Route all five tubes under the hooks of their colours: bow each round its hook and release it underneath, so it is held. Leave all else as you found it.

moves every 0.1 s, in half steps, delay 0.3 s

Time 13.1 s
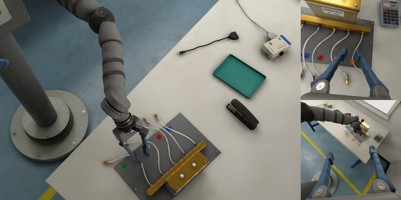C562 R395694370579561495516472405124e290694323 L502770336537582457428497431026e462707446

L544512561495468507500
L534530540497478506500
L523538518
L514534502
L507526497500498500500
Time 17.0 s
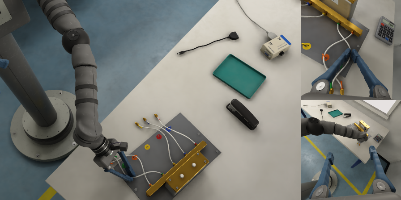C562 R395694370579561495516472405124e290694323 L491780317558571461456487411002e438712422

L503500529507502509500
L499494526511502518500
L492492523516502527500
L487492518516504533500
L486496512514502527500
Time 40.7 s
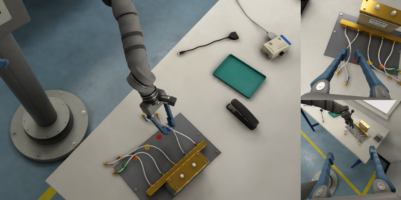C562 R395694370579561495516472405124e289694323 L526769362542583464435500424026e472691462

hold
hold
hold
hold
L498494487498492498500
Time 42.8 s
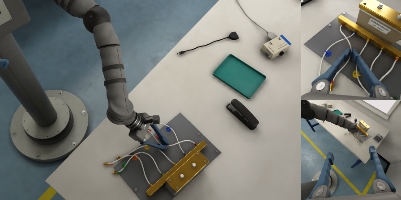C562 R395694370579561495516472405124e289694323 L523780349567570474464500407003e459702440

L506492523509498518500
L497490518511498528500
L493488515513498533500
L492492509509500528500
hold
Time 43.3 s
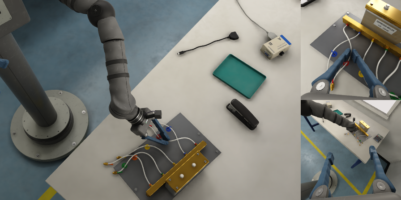C562 R395694370579561495516472405124e289694323 L524780354562575476465500406003e462699444

hold
hold
hold
hold
L500498502500500500515
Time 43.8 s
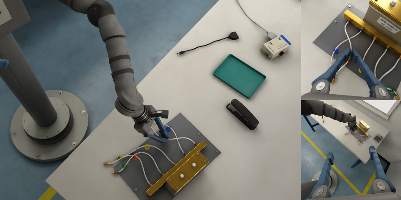C562 R395694370579561495516472405124e289694323 L523778355553582479464500407003e462698443

L495490503500498502500
L485462503495498505500
L470432499490496510500
L452414485481494517500
L438416469475492524500
L423446450471492527500e507470516
L416478437471492527500
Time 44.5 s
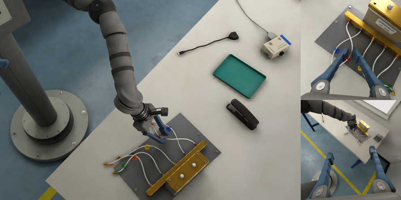C562 R395694370579561495516472405124e289694323 L519770355550583476466494406018e464692447

L420520433476494522500
L435550440481496517500
L461564457
L483560471493498505500
L495546481
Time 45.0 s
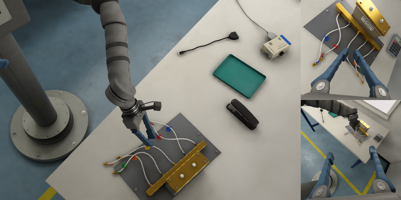C562 R395694370579561495516472405124e289694323 L504767344538585464474473407018e464691447

L502532488
hold
hold
hold
hold
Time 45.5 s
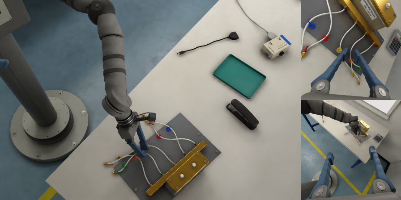C562 R395694370579561495516472405124e290694323 L502776340536585462475469408018e462698443

L500502500500500500482
hold
hold
L500500500
hold
hold
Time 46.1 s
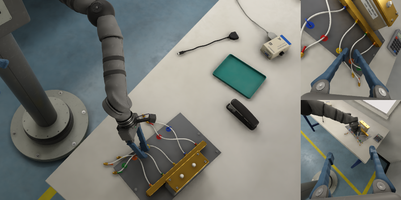C562 R395694370579561495516472405124e289694323 L502776340536585462475469408003e462698443

L501500496494514497500
L499498494489528494500
L499500492485540491500
L498498489481544493500
L496500487481546493500
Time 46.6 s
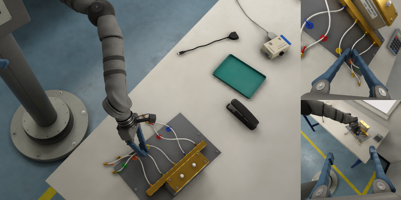C562 R395694370579561495516472405124e289694323 L502776339535584459470468410003e463699445

L496498487481542495500
L496492479484526497500
L491486472490504500500
L487480461494484501500
L483478456497468504500
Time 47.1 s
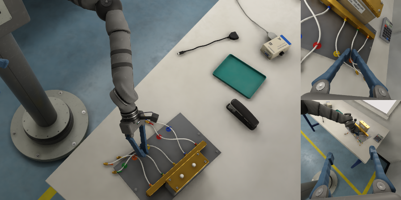C562 R395693370579561495516472405124e289694323 L501776338525577441447461425003e468703455

L484478454497460504500
L487480461497458504500
L497494485503468509500
L507508509507480516500
L513518529513490520500
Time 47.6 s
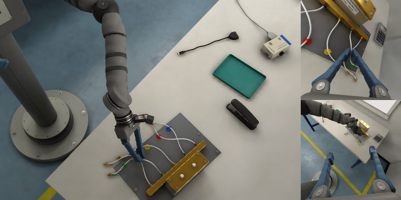C562 R395694370579561495516472405124e289694323 L498771331534576444462457418003e464700447

L514522535514496523500
L512518526511498518500
L507512516
hold
hold
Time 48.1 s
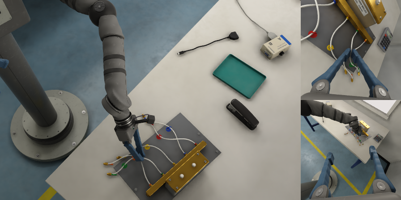C562 R395694370579561495516472405124e289694323 L499774335529584453476459412003e463700445

hold
L500498500500500500523
L498492502
L492472513502502498500
L486450524505504495500
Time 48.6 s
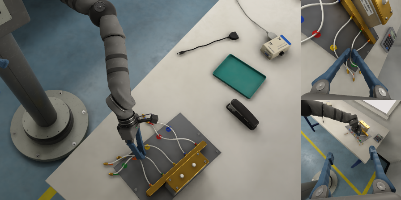C562 R395694370579561495516472405124e289694323 L500774336528584454476459412003e463701445

L478428535512508490500
L473416540517512483500
L470416542522516477500
L468420541525518474500e495408507
L469426539527518472500
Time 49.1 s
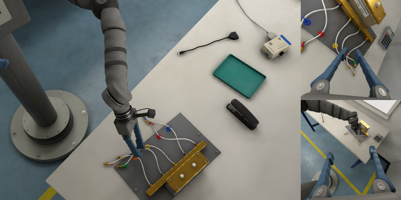C562 R395694370579561495516472405124e289694323 L497764340530585456471464411026e466692450

L469430537527520472500
L469436537525520472500
L469440535523520474500
L474450530518516477500
L480462521513512482500
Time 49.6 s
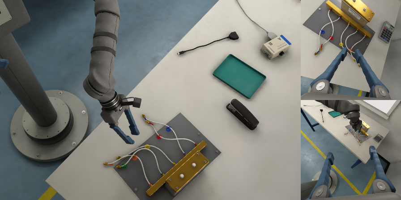C562 R395694370579561495516472405124e289694323 L491750348541584466455486412026e465675451

L489478514
L495490507505504495500
hold
L498500500
hold
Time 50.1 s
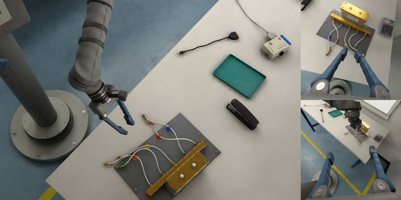C562 R395694370579561495516472405124e289694323 L487742352548582469447499415026e463667452

hold
hold
hold
hold
hold
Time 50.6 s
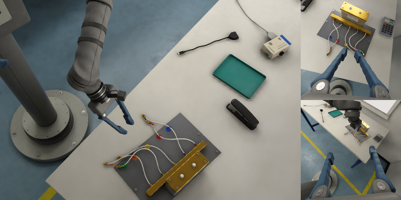C562 R395694370579561495516472405124e289694323 L487742352548582470447500415026e463667452

hold
hold
hold
hold
hold
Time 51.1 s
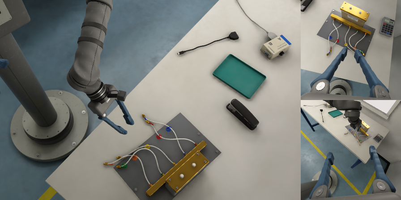C562 R395694370579561495516472405124e289694323 L487742352548582470447500415026e463667452

done
